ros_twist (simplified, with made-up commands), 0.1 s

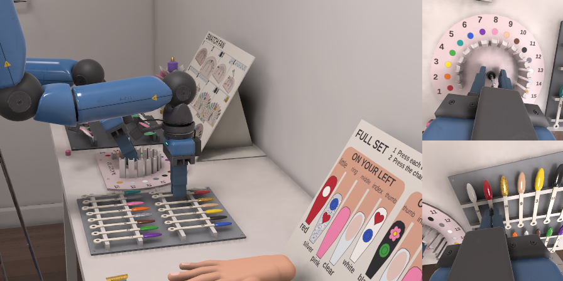R 470 -197 28, 0 0 -100, 0 -100 0, 7. L 406 44 32, 42 -4 -90, -8 -100 1, 31. Base. Camera 148 -1572 594, 26 92 -31, 96 -27 1

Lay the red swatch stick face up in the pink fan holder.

right_twist: {linear: {x: 0.005, y: 0.002, z: 0.174}, angular: {x: 0.00, y: 0.00, z: 0.00}}
right_gripper: {position: 0.000}
left_twist: {linear: {x: -0.005, y: -0.005, z: 0.176}, angular: {x: 0.00, y: 0.00, z: 0.00}}
left_gripper: {position: 0.031}
cmd_vel: {linear: {x: 0.000, y: 0.000}, angular: {z: 0.00}}
